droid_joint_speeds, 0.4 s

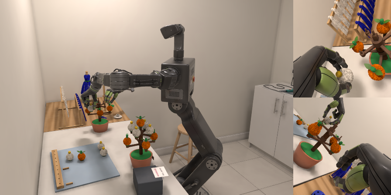R joints 53 40 -63 82 -48 36 98, 554 -58 142, 27 56 -78, 18 77 61, 20, tips 15 29 124, 24 64 126, 7 65 125, -10 40 66, -22 39 60. L joints 106 60 -111 108 71 -51 43, 524 249 210, 0 0 -100, -97 25 0, 32, tips 15 -22 124, 24 -67 126, 6 -69 125, -10 -42 56, -22 -41 51. Torso joints 451. Base. Camera -263 1544 721, 29 -91 -29, -95 -30 -1

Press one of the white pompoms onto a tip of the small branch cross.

[0.00, 0.00, 0.00, 0.00, 0.00, 0.00, 0.00, 0.79, 0.000, 0.000, 0.000, 0.000, 0.000, 0.000, 0.000, 0.000, 0.000, 0.000, 0.000, 0.000, 0.000, 0.000, 0.000, 0.05, -0.41, 0.08, -0.22, 0.32, 0.05, -0.30, 0.83, 0.000, -0.008, -0.005, 0.000, 0.004, -0.002, 0.000, 0.005, -0.003, 0.001, -0.002, -0.002, 0.000, 0.000, 0.000, 0.002, 0.000, 0.000, 0.000]
